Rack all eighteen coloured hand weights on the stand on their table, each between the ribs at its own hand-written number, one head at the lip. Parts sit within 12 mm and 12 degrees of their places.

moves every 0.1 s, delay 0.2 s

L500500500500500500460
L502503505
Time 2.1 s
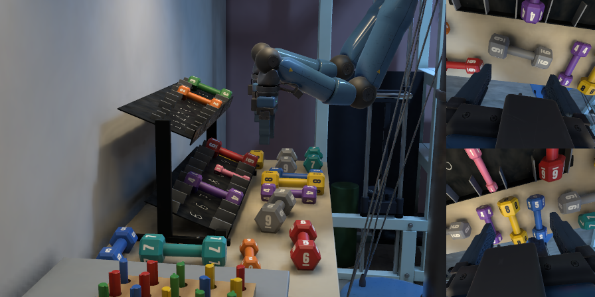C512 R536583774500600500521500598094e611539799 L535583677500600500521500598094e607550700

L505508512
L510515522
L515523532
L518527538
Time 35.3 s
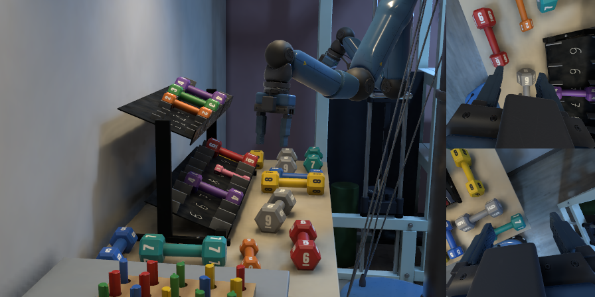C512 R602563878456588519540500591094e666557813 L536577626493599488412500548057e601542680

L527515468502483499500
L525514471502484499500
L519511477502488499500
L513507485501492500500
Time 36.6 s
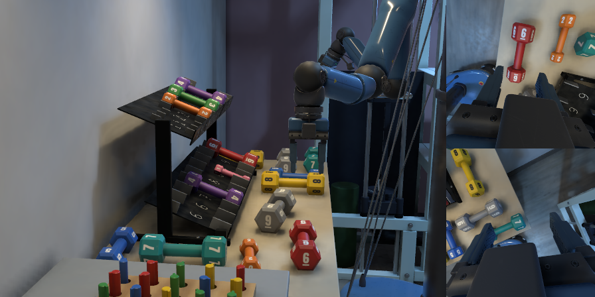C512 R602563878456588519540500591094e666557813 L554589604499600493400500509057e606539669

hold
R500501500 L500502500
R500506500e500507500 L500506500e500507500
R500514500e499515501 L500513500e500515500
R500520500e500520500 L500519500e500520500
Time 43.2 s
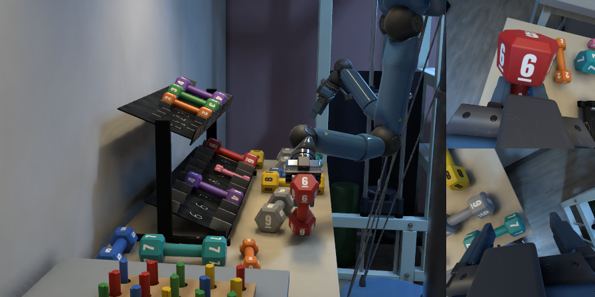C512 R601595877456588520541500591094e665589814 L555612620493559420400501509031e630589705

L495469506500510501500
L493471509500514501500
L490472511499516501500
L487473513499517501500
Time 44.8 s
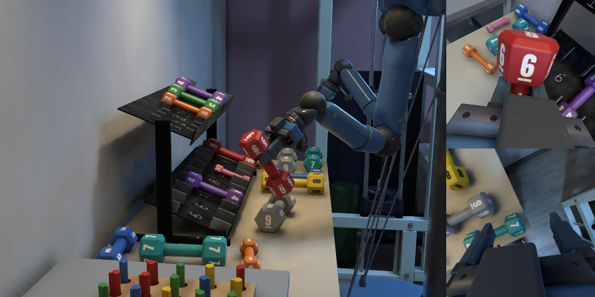C512 R601595877456588520540500591094e666589814 L524589644430559461452501587030e629588704

L480492523500519500500
L482494523501519500500
L484496522501518500500
L486498521501518500500
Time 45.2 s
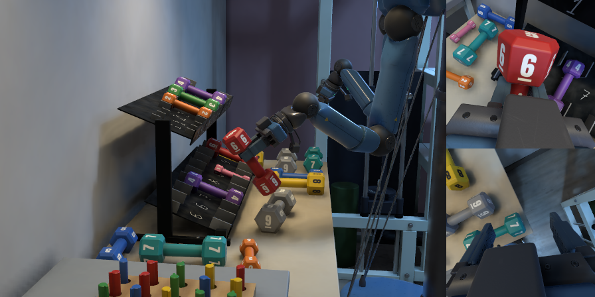C512 R601595877456588520540500591094e666589814 L513590653421559483479501598030e624587701

L489499519501517500500
L492499516500514500500
L495498513500510500500
L498495510501507499500
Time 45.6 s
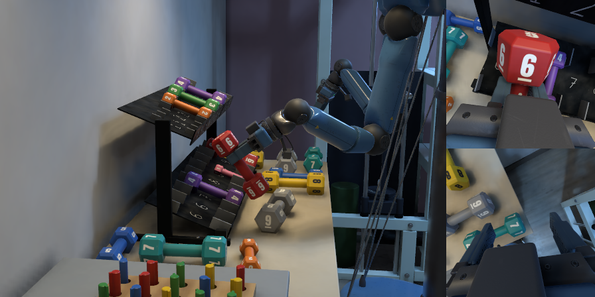C512 R601595877456588520540500591094e666589814 L506594661419558505506500600030e619586698

L502493506
L503490502500501500500
L504490501
hold
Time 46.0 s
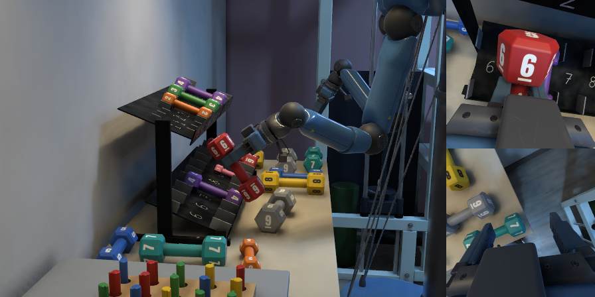C512 R601595877456588520540500591094e666589814 L504596664420559512514499599030e617585697

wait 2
L505490502499500499500
L505488502
L505487502
L505488502
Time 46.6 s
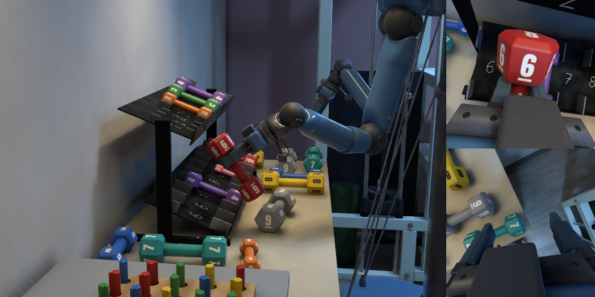C512 R601595877456588520540500591094e666589814 L504596664420559512514500599030e617585697

hold
hold
hold
L497494502
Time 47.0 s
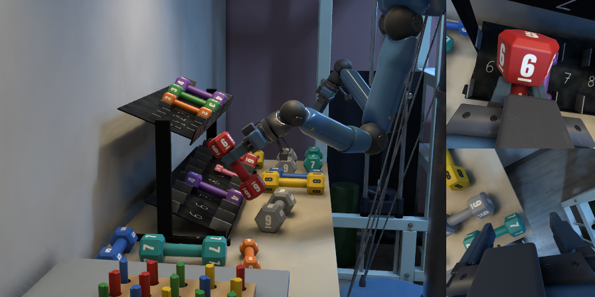C512 R601595877456588520540500591094e666589814 L504595664420559512514500599030e617585697

L490498503
L482502504
L478506505
L476509505
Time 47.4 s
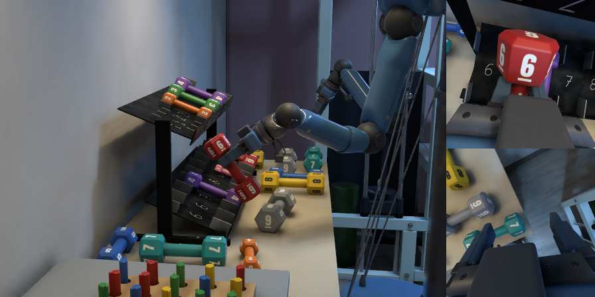C512 R601595877456588520540500591094e666589814 L500597665420559512514500599030e615584696

L478512505499500497500
L483514504499500493500
L487513503498500490500
L492509503498500489500
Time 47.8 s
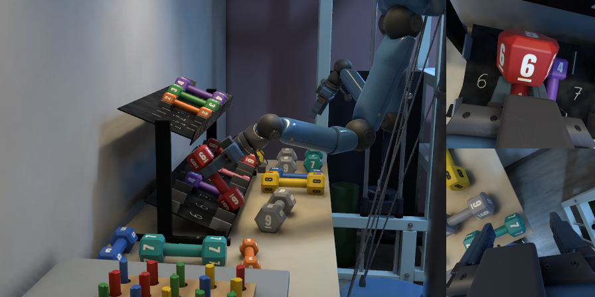C512 R601595877457588520540500591094e666589814 L488606667421561512515500599030e607582695

L495507502497500488500
L496508502498500489500
L495509502498500490500
L495508502499500492500
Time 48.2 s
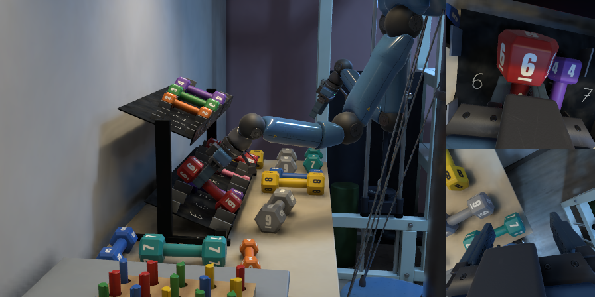C512 R601595878456588520540500591094e666589813 L483614668435575510515500599031e597576693

L497507501499500493500
L498505501499501495500
L498503501500500497500
L498501501500500498500
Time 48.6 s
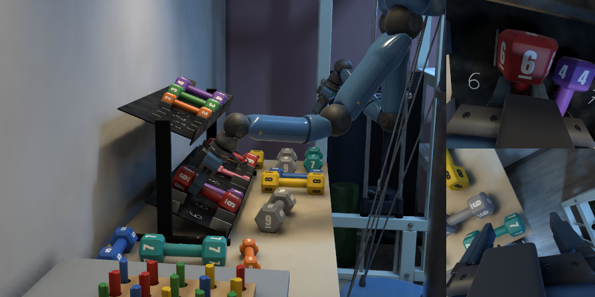C512 R601595878456588519540500591094e666589813 L481620668448585508515500599031e588570691

L499500501500500499500
L499499501500500500500
L499498501500500501500
L499496501
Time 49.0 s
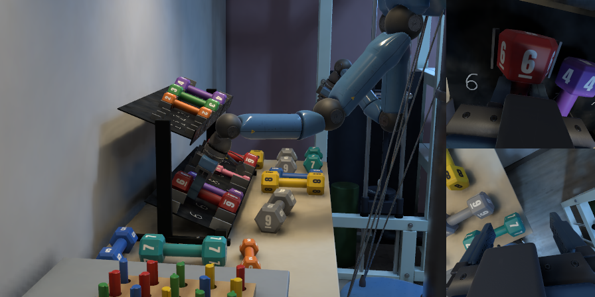C512 R601595878456588519540500591094e666589813 L480623668455589507515500599031e582565691

hold
hold
L498501501501500504516
hold
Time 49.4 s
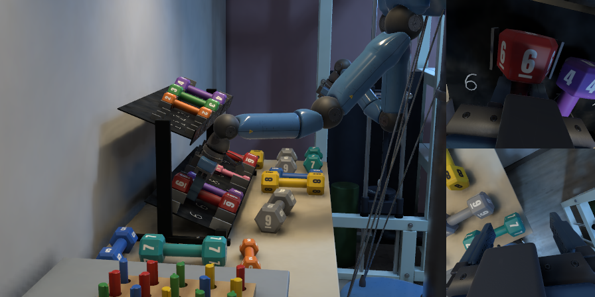C512 R601595878456588519540500591094e666589813 L480623668457590506515500599030e581564691

hold
hold
L499502499500500503500
hold
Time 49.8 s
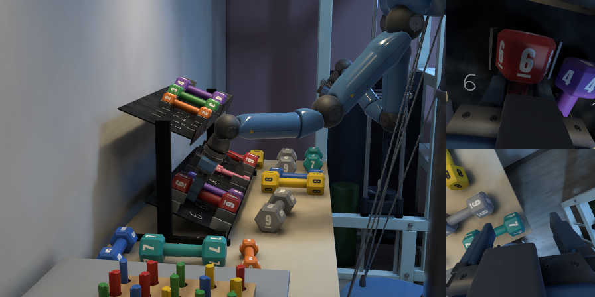C512 R602595878456588519540500591094e666589813 L480623669455589507515500599046e581563690

hold
hold
L502495499
L506489499
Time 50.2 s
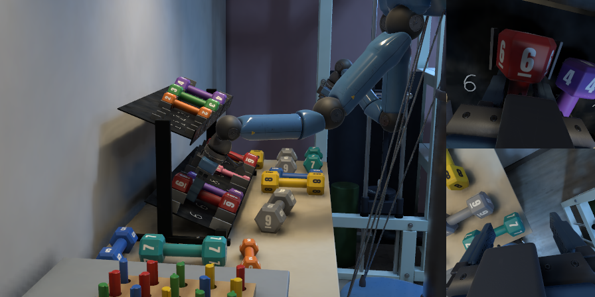C512 R602595878456588519540500591094e666589813 L479623669454588507515500599046e582565691

L510480499
L514474499
L517477504500500503500
L522490511501500504508
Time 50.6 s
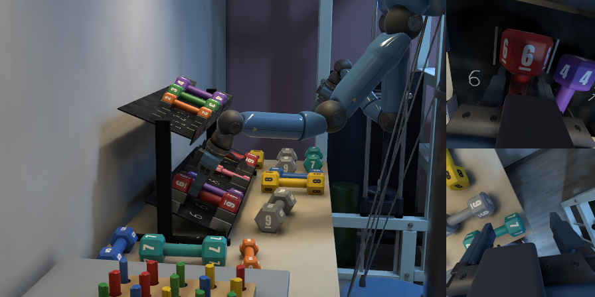C512 R601595878456588520540500591094e665589814 L482618668454589507515500599046e584567691

L528498520502500506500
L533500526502500509500
L536500530502501511500
L535499529502501510500
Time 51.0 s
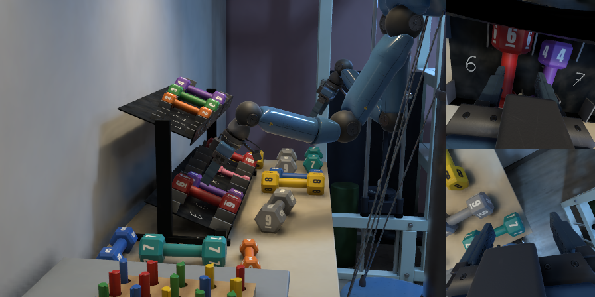C512 R601595878456588519541500591094e666589814 L492612674446584508515500599054e595575695

L528500524502500508500
L519501516501500505500
L509502508
hold
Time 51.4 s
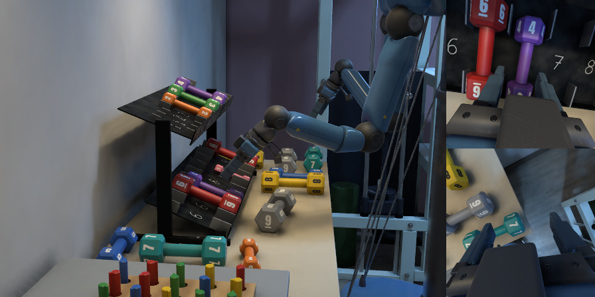C512 R602595878456588519540500591094e666589814 L505611685435575510515500599054e615585703

L501501500
hold
L500500500
L495505501
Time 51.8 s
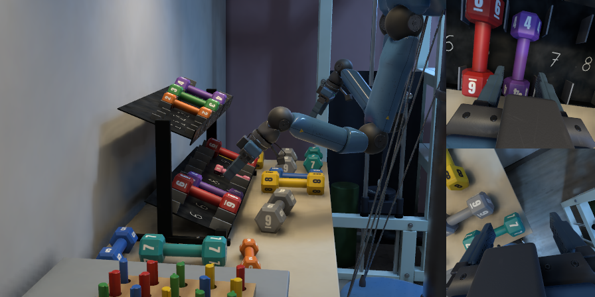C512 R601595878456588519540500591094e666589814 L506612686434575510515500599054e619586704

L490511502
L483518503
L478523503
L479522503500499501500
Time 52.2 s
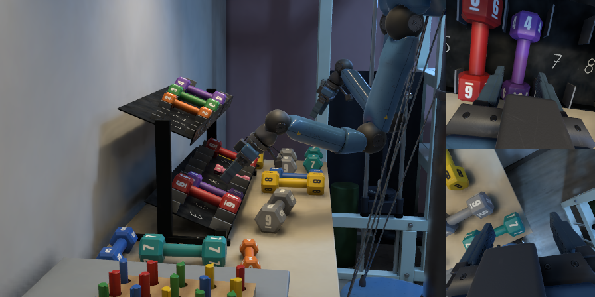C512 R601595878456588519540500591094e666589814 L503615687434575510515500599054e617586704

L483519503
L487515502500500500500
L491510501
L496505501
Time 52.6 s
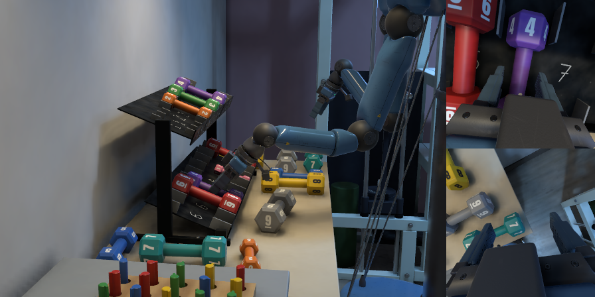C512 R601595878456588519540500591094e666589814 L494625688434574510515500599054e611584703

hold
hold
L500499500500500500460
L500500500500500500460
L500500500500500500460
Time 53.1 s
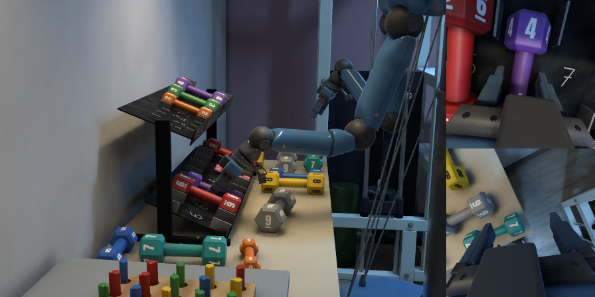C512 R601595878456588519540500591094e666589814 L493627689434575510515500599054e609583703

hold
L500499499500500500461
L500499500
hold
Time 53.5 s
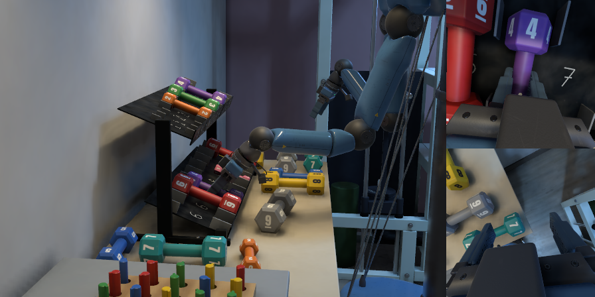C512 R601595878456588519540500591094e666589814 L492627689434575510515500599028e609583703

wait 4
L500492500
L500484500
L503471500
L509458499
L521447501
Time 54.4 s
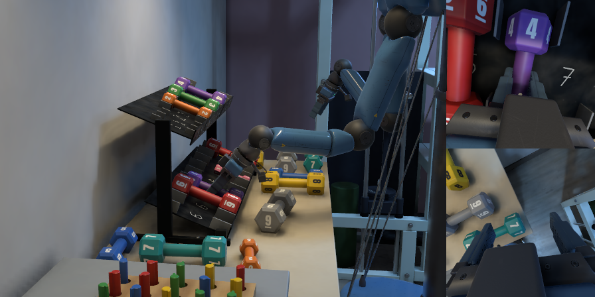C512 R601595878457588520540500591094e666589814 L493625689436576510515499599028e609583703

L531446504500500503500
L535451508
L536457511500500503500
L535457514
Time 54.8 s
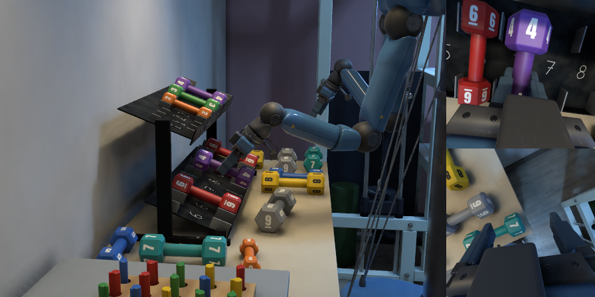C512 R601595878456588520540500591094e665589814 L503607689435575510515500599028e614585704

L534456516500500503500
L532453519501500504500
L528451521
L520449523500500504500
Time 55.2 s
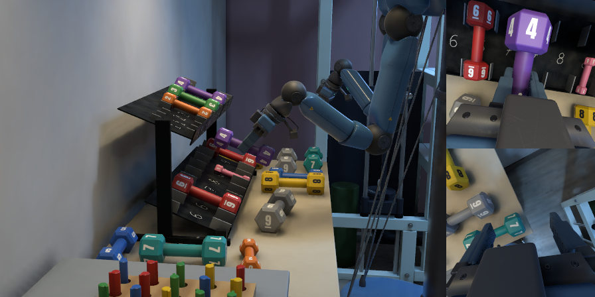C512 R601595878456588520540500591094e666589814 L518591695434575510514500599028e623588707

L513449526
L504449529500501504500
L496450531
L488453533
